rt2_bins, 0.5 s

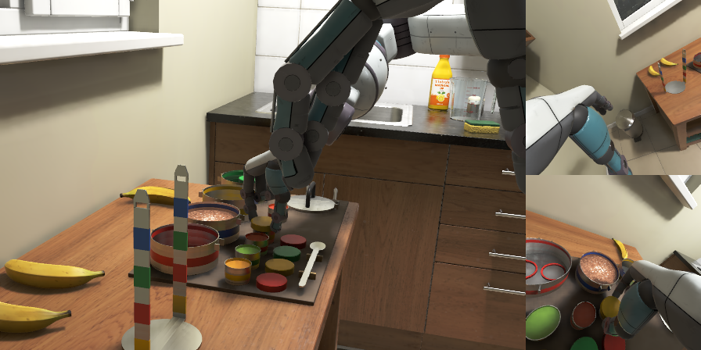R 656 -236 58, 0 0 -100, 73 -68 1, 28, tips 22 25 153, 22 90 154, 9 55 79. L 502 499 363, 0 0 -100, -100 0 0, 119, tips 22 14 152, 30 -130 154, 6 -130 154. Base. Camera 564 862 447, 9 -96 -26, -99 -10 5

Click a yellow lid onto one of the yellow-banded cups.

0 129 128 123 128 128 128 228 128 128 128 128 128 128 128 128 128 128 128 128 128 128 128 0 128 128 128 128 128 128 128 128 128 128 128 128
